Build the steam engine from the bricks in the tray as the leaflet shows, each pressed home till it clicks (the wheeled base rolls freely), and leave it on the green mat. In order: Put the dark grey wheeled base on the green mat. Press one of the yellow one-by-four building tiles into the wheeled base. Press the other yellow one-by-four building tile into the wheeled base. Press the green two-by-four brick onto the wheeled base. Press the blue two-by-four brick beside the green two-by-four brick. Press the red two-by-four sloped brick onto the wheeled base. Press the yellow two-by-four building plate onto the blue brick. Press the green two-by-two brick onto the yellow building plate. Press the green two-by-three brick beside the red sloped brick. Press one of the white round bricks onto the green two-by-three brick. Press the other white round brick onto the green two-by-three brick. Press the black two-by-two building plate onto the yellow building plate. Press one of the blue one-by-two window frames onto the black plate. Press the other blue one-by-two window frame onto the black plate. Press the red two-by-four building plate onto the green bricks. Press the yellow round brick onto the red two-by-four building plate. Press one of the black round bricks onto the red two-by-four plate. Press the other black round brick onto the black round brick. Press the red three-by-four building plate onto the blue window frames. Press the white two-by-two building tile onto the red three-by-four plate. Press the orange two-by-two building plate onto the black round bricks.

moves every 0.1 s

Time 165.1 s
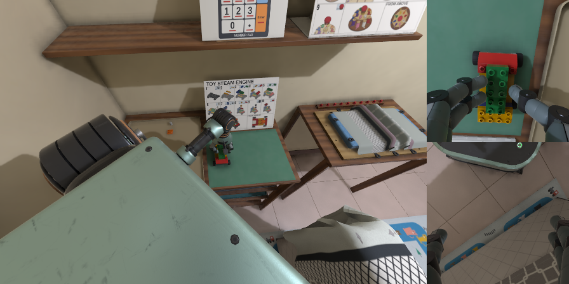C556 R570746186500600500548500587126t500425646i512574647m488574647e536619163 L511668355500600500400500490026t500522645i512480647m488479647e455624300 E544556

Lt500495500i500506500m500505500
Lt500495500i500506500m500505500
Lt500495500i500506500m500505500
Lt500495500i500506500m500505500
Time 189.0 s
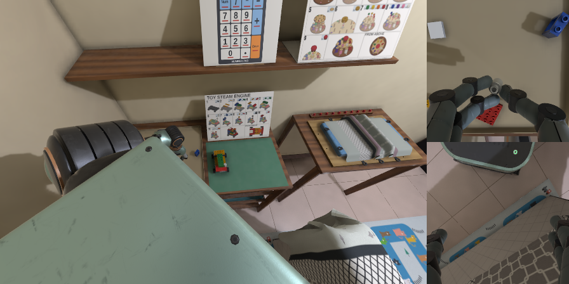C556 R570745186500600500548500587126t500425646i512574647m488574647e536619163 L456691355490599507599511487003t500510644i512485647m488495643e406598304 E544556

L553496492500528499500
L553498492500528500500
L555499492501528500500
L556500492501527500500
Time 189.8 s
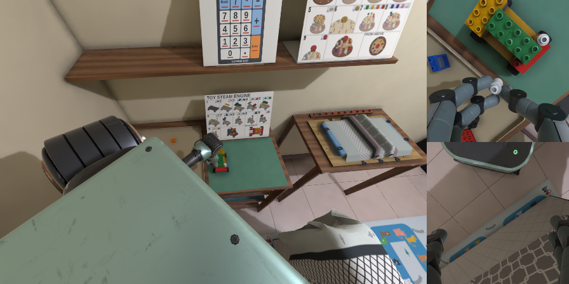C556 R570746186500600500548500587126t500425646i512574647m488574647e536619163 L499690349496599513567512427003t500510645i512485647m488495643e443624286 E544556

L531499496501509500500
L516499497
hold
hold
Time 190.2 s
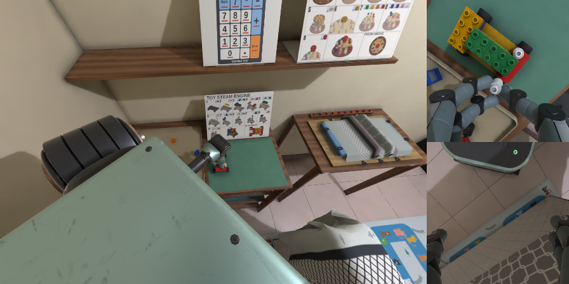C556 R570746186500600500548500587126t500425646i512574647m488574647e536619163 L505690348496599514563513423003t500510645i512485647m488495643e452626283 E544556

hold
L499500500500501500500
L500501500
L499508500
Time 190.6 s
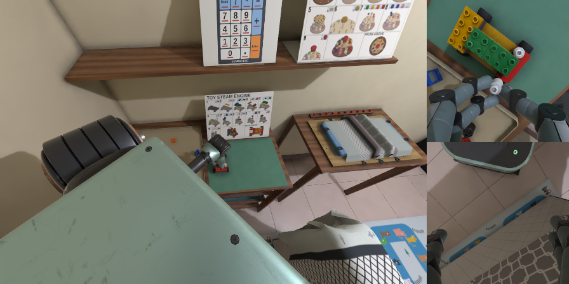C556 R570746186500600500548500587126t500425646i512574647m488574647e536619163 L505691348496599514562513423003t500510645i512485647m488495643e452626283 E544556

L499515500
L499517500
L501515500t500492497i500516494
hold
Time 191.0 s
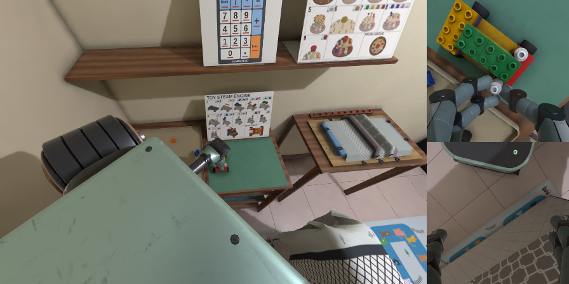C556 R570746186500600500548500587126t500425646i512574647m488574647e536619163 L505697348496599514562513423003t500510645i512485647m488495643e453626284 E544556

L501503499
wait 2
L499499500
hold
L498499500
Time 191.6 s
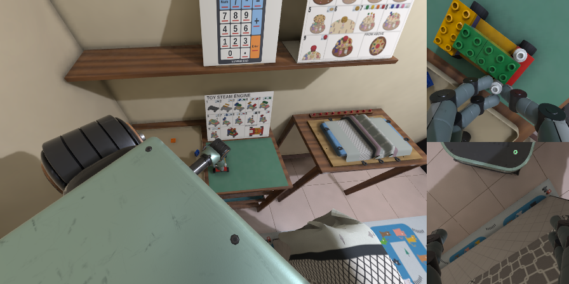C556 R570746186500600500548500587126t500425646i512574647m488574647e536619163 L505698348496599514562513423003t500511645i512486647m488495643e453626283 E544556

L498500500
L498500500
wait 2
L500499500
hold
L501498500501500501500
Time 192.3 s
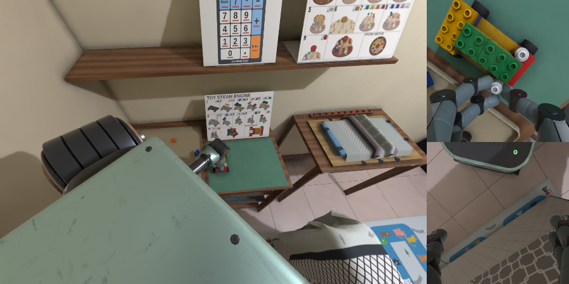C556 R570746186500600500548500587126t500425646i512574647m488574647e536619163 L505698349496599514562513423003t500511645i512486647m488495643e453626284 E544556

hold
L501499500501500501500
hold
L500499499
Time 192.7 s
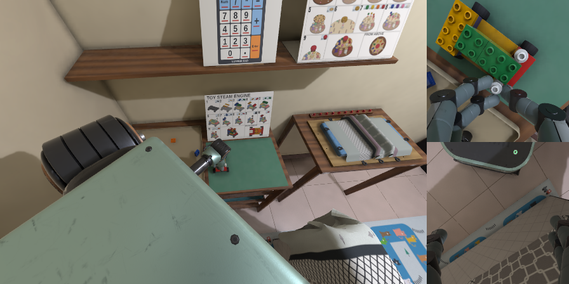C556 R570746186500600500548500587126t500425646i512574647m488574647e536619163 L505697349495599515562515423003t500511645i512486647m488495643e454626283 E544556

L499499499
hold
L498500499499500499500
L499500499498500499500
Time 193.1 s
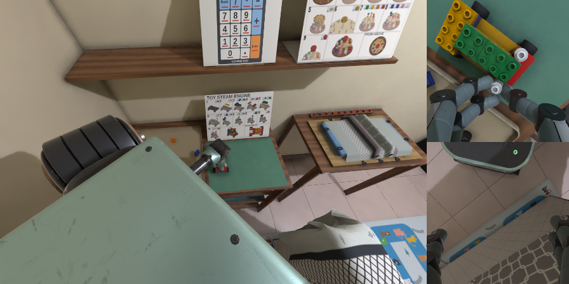C556 R570746186500600500548500587126t500425646i512574647m488574647e536619163 L505697348496599514562514423003t500511645i512486647m488495643e454626283 E544556

hold
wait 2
L499500500
L499500501
L499501501
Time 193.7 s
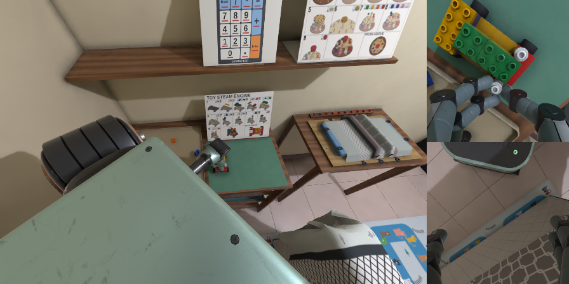C556 R570746186500600500548500587126t500425646i512574647m488574647e536619163 L505698348496599513562513423003t500511645i512486647m488495643e453626284 E544556

L500502500
L500503499
L500504499
L500505499
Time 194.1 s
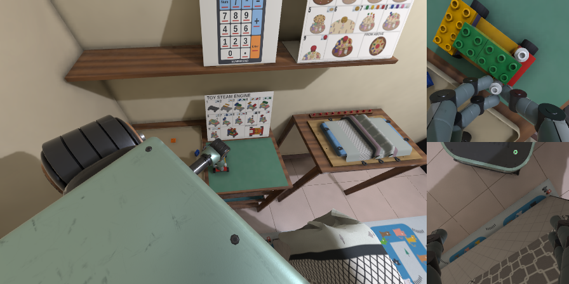C556 R570746186500600500548500587126t500425646i512574647m488574647e536619163 L505698349496599514562513423003t500511645i512486647m488495643e454626284 E544556

L500505499
L500506500i500516493
L499507500
hold
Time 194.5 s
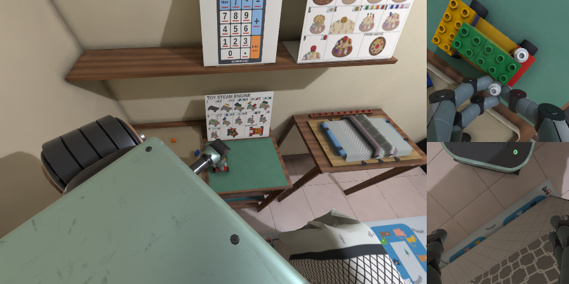C556 R570746186500600500548500587126t500425646i512574647m488574647e536619164 L505699349496599514562513423002t500509644i512485647m488495643e454626285 E544556

L499506499
Lt500494498i500516494
hold
hold
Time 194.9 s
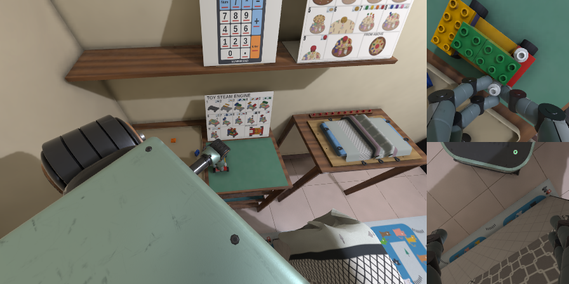C556 R570746186500600500548500587126t500425646i512574647m488574647e536619164 L505699349496599514562513423002t500509644i512485647m488495643e454626285 E544556

L499502499500500500500
L500499500
L500498500500501500500i500518493
L500498500
